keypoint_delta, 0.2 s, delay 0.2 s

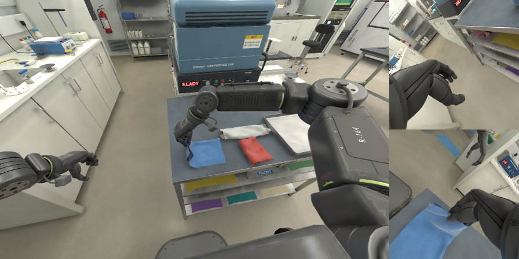R -31 404 311, 12 99 3, -97 12 -20, 0, tips 12 33 106, 17 44 106, 3 43 106, -11 38 103, -24 40 92. L -353 414 205, 0 100 0, 2 0 -100, 40, tips 12 -13 104, 17 -65 105, 3 -65 105, -11 -66 102, -23 -68 92. Base. Camera 506, 0 72 69, 100 0 0

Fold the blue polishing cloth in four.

R561495513456505490456498490t502520493i499489496m501494497r500500500l500500500 L500500500t500500500i500500500m500501500r500500500l500500500 B500500500
